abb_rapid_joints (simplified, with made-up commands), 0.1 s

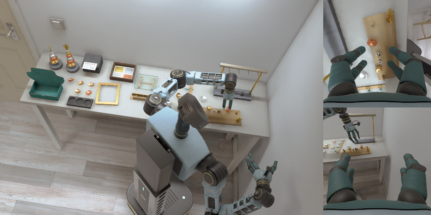R joints -16 22 68 144 -76 93 -116, 332 -330 273, 76 56 -34, 59 -81 0, 112, tips 19 -66 131, 19 66 131, -19 66 131, -19 -66 131. L joints 75 24 -67 82 74 -94 88, 550 70 124, 10 -15 -98, -82 -58 1, 50, tips 19 33 131, 19 -33 131, -19 -33 131, -19 33 131. Torso joints 695. Base. Camera -465 -381 1608, 37 38 -85, 78 -62 6
T_ROB_R: MoveAbsJ [-15.9,22.3,68.5,143.7,-76.3,92.6,-116.3], v10, fine, tool0;
T_ROB_R: g_MoveTo 111.7;
T_ROB_R: Set_thumb [18.6,-65.9,131.2];
T_ROB_R: Set_index [18.6,65.7,131.2];
T_ROB_R: Set_middle [-18.6,65.7,131.2];
T_ROB_R: Set_ring [-18.6,-65.7,131.2];
T_ROB_L: MoveAbsJ [74.6,23.9,-66.5,81.5,73.8,-93.8,88.0], v10, fine, tool0;
T_ROB_L: g_MoveTo 49.8;
T_ROB_L: Set_thumb [18.6,33.1,131.1];
T_ROB_L: Set_index [18.6,-32.9,130.9];
T_ROB_L: Set_middle [-18.6,-32.6,130.9];
T_ROB_L: Set_ring [-18.6,32.6,130.9];
Set_torso [694.8];
Set_base [0.0,0.0,0.0];

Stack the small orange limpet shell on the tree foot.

T_ROB_L: MoveAbsJ [75.4,14.3,-70.3,65.3,71.5,-92.3,79.2], v800, fine, tool0;
T_ROB_L: g_MoveTo 50.1;
T_ROB_L: Set_thumb [18.6,32.6,131.1];
T_ROB_L: Set_index [18.6,-33.3,131.0];
T_ROB_L: Set_middle [-18.6,-32.9,130.9];
Set_base [-0.1,0.1,0.0];
